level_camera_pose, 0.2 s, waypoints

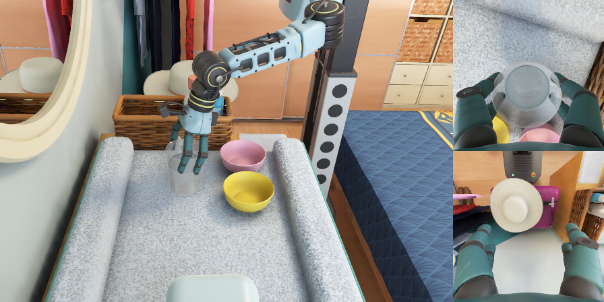R -67 273 1381, 0 100 0, 6 0 -100, 112, tips 19 -66 131, 19 66 131, -19 66 131, -19 -66 131. L -73 562 787, -26 96 -9, -33 0 94, 72, tips 19 41 131, 19 -47 132, -19 -48 132, -19 44 131. Camera 1491, 3 57 82, 100 -5 0
R483568595500600500506500400112t500500500i500500500m500500500r500500500 L482640447474596491467500594072t500500500i500500500m500500500r500500500

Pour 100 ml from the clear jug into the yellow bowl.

L482637447473596491467500594057t499466491i500552486m500555485r500446481
